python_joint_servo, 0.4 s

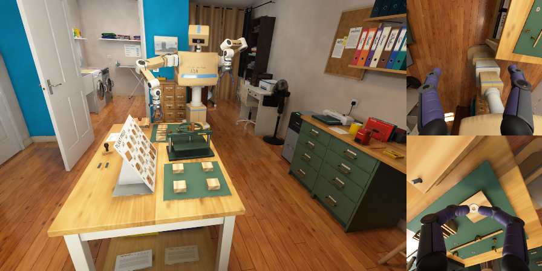R joints 74 67 -109 98 -54 -11 -12, 318 -447 870, 6 3 -100, -65 76 -1, 14, tips 0 -16 130, 0 14 130. L joints 124 10 -105 90 -82 33 -102, 388 127 1183, 0 0 -100, 0 -100 0, 126, tips 0 75 146, 0 -74 147. Torso joints 618. Base. Camera 1922 -652 1464, -85 33 -41, 34 94 5
right.servo_j([1.299, 1.170, -1.898, 1.706, -0.935, -0.184, -0.213])
right.gripper.move(0.014)
right.move_thumb(0.000, -0.016, 0.130)
right.move_index(0.000, 0.014, 0.130)
left.servo_j([2.165, 0.179, -1.834, 1.575, -1.423, 0.578, -1.780])
left.gripper.move(0.126)
left.move_thumb(0.000, 0.075, 0.146)
left.move_index(0.000, -0.074, 0.147)
torso.move(0.618)
base.move(0.000, 0.000, 0.000)

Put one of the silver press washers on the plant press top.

right.servo_j([1.323, 1.357, -1.837, 1.451, -0.920, 0.039, -0.358])
right.gripper.move(0.000)
right.move_thumb(0.000, -0.013, 0.129)
right.move_index(0.000, 0.010, 0.128)
left.servo_j([2.165, 0.179, -1.835, 1.574, -1.423, 0.578, -1.782])
